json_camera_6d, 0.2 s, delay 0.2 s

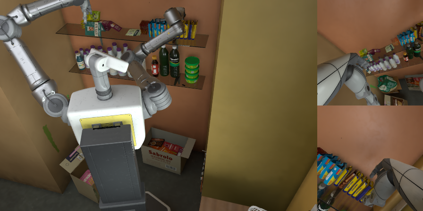R 124 -504 1594, 23 31 92, 20 -94 27, 38, tips 12 13 134, 16 88 135, 7 47 80, -11 44 71. L -369 -463 1375, 5 74 67, 9 67 -74, 104, tips 9 10 133, 25 -112 135, 6 -113 135, -11 -113 131. Camera 2164, -5 -74 -67
{"right": {"position": [0.124, -0.504, 1.594], "rotation": [-0.953, -0.126, 0.275, 0.202, -0.941, 0.270], "gripper": 0.038, "thumb": [0.012, 0.013, 0.134], "index": [0.016, 0.088, 0.135], "middle": [0.007, 0.047, 0.080], "ring": [-0.011, 0.044, 0.071]}, "left": {"position": [-0.369, -0.463, 1.375], "rotation": [0.994, -0.100, 0.034, 0.092, 0.667, -0.739], "gripper": 0.104, "thumb": [0.009, 0.010, 0.133], "index": [0.025, -0.112, 0.135], "middle": [0.006, -0.113, 0.135], "ring": [-0.011, -0.113, 0.131]}}

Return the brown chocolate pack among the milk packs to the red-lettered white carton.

{"right": {"position": [0.101, -0.531, 1.660], "rotation": [-0.926, -0.203, 0.319, 0.250, -0.962, 0.112], "gripper": 0.038, "thumb": [0.013, 0.013, 0.134], "index": [0.016, 0.088, 0.135], "middle": [0.007, 0.047, 0.079], "ring": [-0.011, 0.043, 0.071]}, "left": {"position": [-0.369, -0.463, 1.373], "rotation": [0.994, -0.100, 0.034, 0.092, 0.668, -0.738], "gripper": 0.104, "thumb": [0.009, 0.010, 0.133], "index": [0.025, -0.112, 0.135], "middle": [0.006, -0.113, 0.135], "ring": [-0.011, -0.113, 0.131]}}
